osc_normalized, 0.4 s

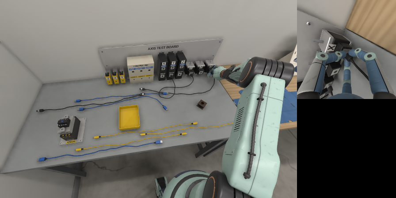R 691 -380 899, 80 -8 -60, -59 7 -80, 11, tips 0 -9 142, 12 8 145, -13 10 145. Base. Head -8 54. Camera 41 200 1542, 59 -8 -81, -14 -99 0

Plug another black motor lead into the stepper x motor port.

[0.019, 0.000, -0.002, 0.000, 0.000, 0.000, 0.60, 0.000, 0.000, 0.000, 0.000, 0.000, 0.000, 0.000, 0.000, 0.000, 0.000, 0.000, 0.000, 0.000, 0.000]
